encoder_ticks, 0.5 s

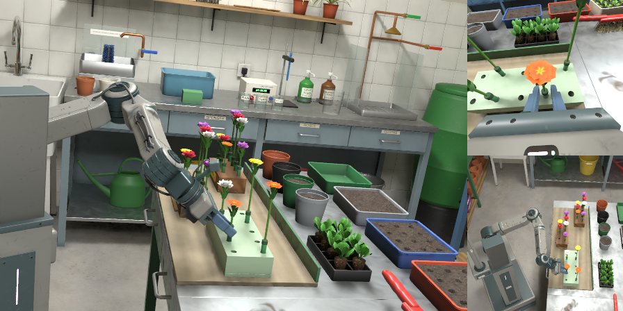R joints 96 70 -82 109 125 75 85, -432 -413 95, -38 -67 -64, -87 49 -1, 22. Torso joints 509. Base. Camera -1358 470 637, 70 -66 -27, -65 -75 13
3139,2840,1111,3284,3467,2905,3018,22,509,0,0,2048

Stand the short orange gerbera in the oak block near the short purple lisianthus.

3140,2842,1116,3279,3471,2901,3018,11,509,0,0,2048
